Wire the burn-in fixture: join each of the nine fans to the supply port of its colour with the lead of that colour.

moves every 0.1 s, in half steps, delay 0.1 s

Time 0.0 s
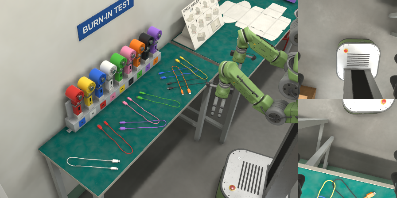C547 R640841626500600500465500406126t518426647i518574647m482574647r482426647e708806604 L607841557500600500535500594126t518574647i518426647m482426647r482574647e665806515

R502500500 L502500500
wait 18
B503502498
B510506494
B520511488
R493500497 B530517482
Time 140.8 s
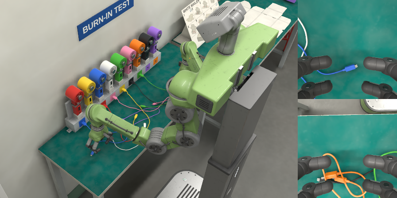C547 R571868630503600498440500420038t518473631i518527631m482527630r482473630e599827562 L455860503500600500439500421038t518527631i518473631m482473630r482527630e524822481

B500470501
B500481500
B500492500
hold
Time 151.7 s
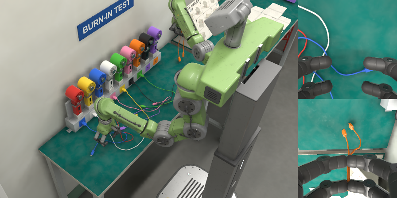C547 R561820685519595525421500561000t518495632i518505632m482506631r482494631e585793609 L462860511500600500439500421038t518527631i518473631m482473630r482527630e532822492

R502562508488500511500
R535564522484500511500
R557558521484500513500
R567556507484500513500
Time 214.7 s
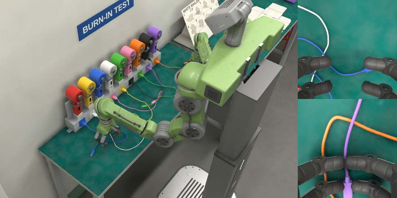C547 R593888679500600499402500518000t518491629i518505628m482512630r482488630e605826603 L461860511500600500439500421038t518527631i518473631m482473630r482527630e532822492

R495444497500496500500t500520484
R482424489504478499500m500466470r500535470
R464416483510458500500
R444428476515444501500
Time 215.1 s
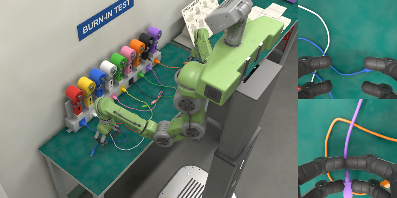C547 R590875678500600501400500507000t518492629i518505628m482512631r482488631e604825601 L462860511500600500439500421038t518527631i518473631m482473630r482527630e532822492

R429448469515438501500m500465470
R420466467513436504500i500472476
R421476469513434506500
R419482471514436508500
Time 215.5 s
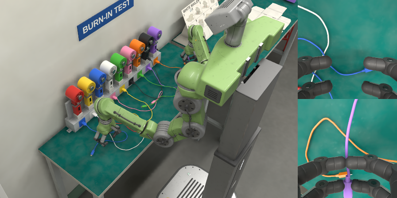C547 R577866673497599510405500468000t518492629i518505628m482512631r482488631e602826596 L461860511500600500439500421038t518527631i518473631m482473630r482527630e532822492

R416484476512438508500
R409488491510442508500
R404494509508450509500m500465469
R411502524503470507500
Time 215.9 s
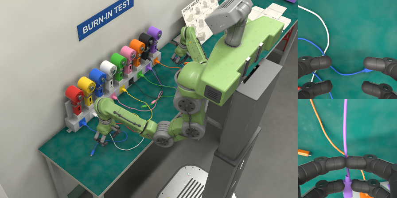C547 R555862669485598515432501426000t518492629i518505628m482512631r482488631e596826595 L462860511500600500439500421038t518527631i518473631m482473630r482527630e532822492

R425504533
R449504528
R471502520
R489500508
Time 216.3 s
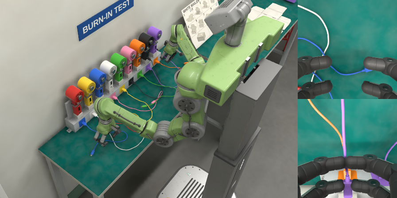C547 R542864675482597514439500420000t518492629i518505628m482512631r482488631e591823601 L461860511500600500439500421038t518527631i518473631m482473630r482527630e532822492

hold
hold
hold
hold
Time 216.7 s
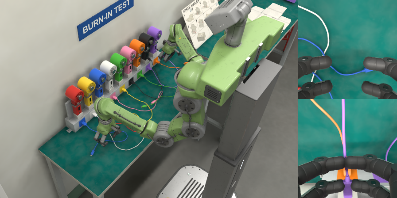C547 R540864676481597514439500421000t518492629i518505628m482512631r482488631e590822602 L462860511500600500439500421038t518527631i518473631m482473630r482527630e532822492

hold
R502498500
R504498501
hold
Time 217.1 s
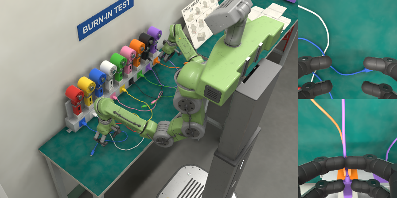C547 R540864676481597514439500421000t518492629i518505628m482512631r482488631e590822602 L461860511500600500439500421038t518527631i518473631m482473630r482527630e532822492

hold
hold
R487498507500502500500
R475496517
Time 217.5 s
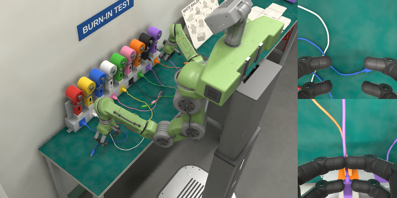C547 R540864676481597514439500421000t518492629i518505628m482512631r482488631e590822602 L461860511500600500439500421038t518527631i518473631m482473630r482527630e532822492

R468494523502502502500
R469496520
R478498514
R488496511500500500500
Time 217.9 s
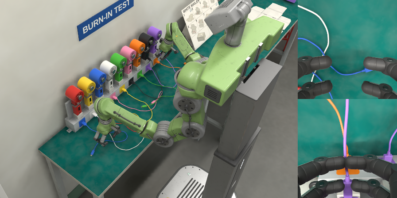C547 R534864681481597515438500422000t518492629i518505628m482512631r482488631e586819607 L461860511500600500439500421038t518527631i518473631m482473630r482527630e532822492

R493498505
R496498503
R496494501
R496492501
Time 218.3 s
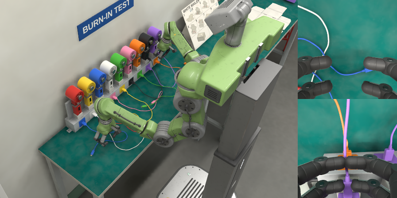C547 R532863682481597515438500422000t518492629i518505628m482512631r482488631e584817609 L462860511500600500439500421038t518527631i518473631m482473630r482527630e532822492

R496488503
R496486503r500535469
R493486505
R491488506
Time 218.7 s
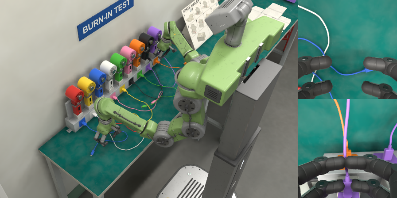C547 R532863682481597514438500422000t518492629i518505628m482512631r482488631e584817609 L462860511500600500439500421038t518527631i518473631m482473630r482527630e532822492

R489492508
R488494511
R486494511
R486494511
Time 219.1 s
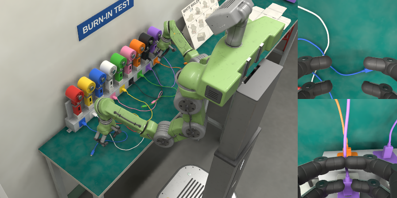C547 R531862683481597515438500422000t518492629i518505628m482512631r482488631e583815610 L462860511500600500439500421038t518527631i518473631m482473630r482527630e532822492

R484494511
R484496513
R480496514502498500500
R479496516
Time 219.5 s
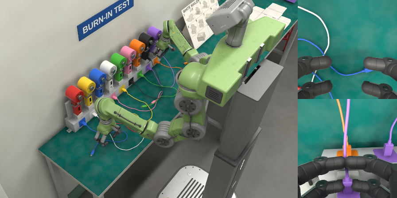C547 R531862684481597515438499422000t518492629i518505628m482512631r482488631e583815611 L462860511500600500439500421038t518527631i518473631m482473630r482527630e532822492

Rt501520483
hold
hold
hold
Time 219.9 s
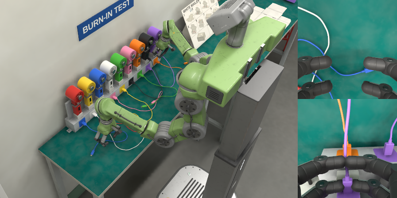C547 R530862684481597515438500421000t519492630i518505628m482512631r482488631e582814611 L462860511499600501439500421038t518527631i518473631m482473630r482527630e532822492

Rt499520484
Rt499519485i500474477m500466471r500534471
R487494509t499509492i500486488m500478483r500522483
R493494505t499492499i500508499m500500496r500500496
R498494500500500500500t499481500i500522501m500514499r500486499
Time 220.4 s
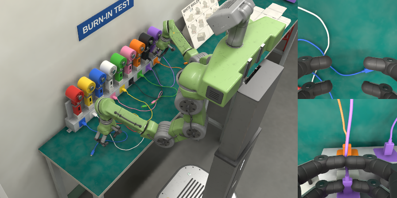C547 R530862684481597515438500421000t519492630i518504629m482512631r482488631e582815611 L462860511500600500439500421038t518527631i518473631m482473630r482527630e532822492

R500492498t500480502i500525502m500517500r500483500
R505494495t500487502i500519503m500516501r500484501
R507490495t500496501i500507501m500507501r500493501
Rm500501500r500499500
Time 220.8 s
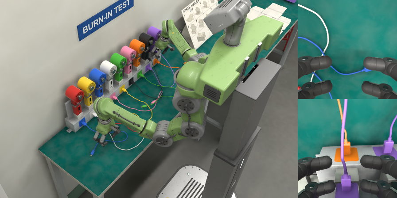C547 R529862684481597515438500421039t518472631i518527630m482528630r482472630e583815610 L461860511500600500439500421038t518527631i518473631m482473630r482527630e532822492

R504492497i500499500
R503490495
R510480490r500501500
R524468479
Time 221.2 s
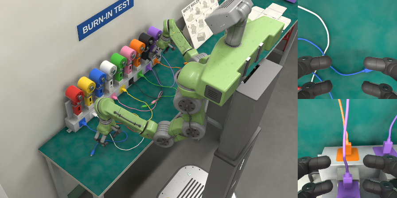C547 R530860684480597515438500421039t518472631i518527631m482527630r482472630e583815610 L462860511500600500439500421038t518527631i518473631m482473630r482527630e532822492

R544460467500498498500
R572464449498492498500
R591476445497480494500
R599498462494462491500
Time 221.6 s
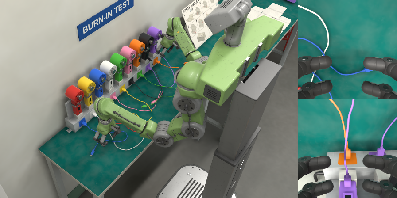C547 R542852675481597514442500419038t518472631i518527631m482527630r482473630e591820603 L461860511500600500439500421038t518527631i518473631m482473630r482527630e532822492

R598518491491446487500
R586536524493438483500
R574544547494434481500
R568546554496434480500
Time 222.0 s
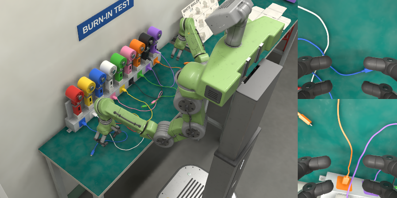C547 R559856674485599505471500404038t518472631i518527631m482527630r482473630e596819604 L462860511500600500439500421038t518527631i518473631m482473630r482527630e532822492

R566548556500436482500
R566548556503438483500
R566546556506442487500
R559540550506458489500
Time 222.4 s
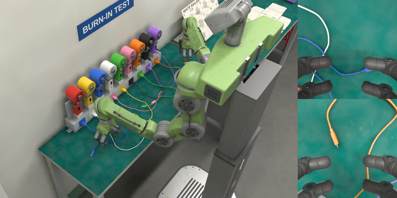C547 R573866686498600499518499402038t518472631i518527631m482527630r482473630e597814613 L461860511500600500439500421038t518527631i518473631m482473630r482527630e532822492

R542530537505474493500
R522516518504488497500
hold
hold
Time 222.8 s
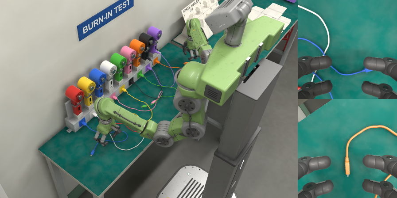C547 R583873694503600501539499408038t518472631i518527631m482527630r482473630e599812619 L462860512500600500439500421038t518527631i518473631m482473630r482527630e532822492

hold
hold
hold
R500498498
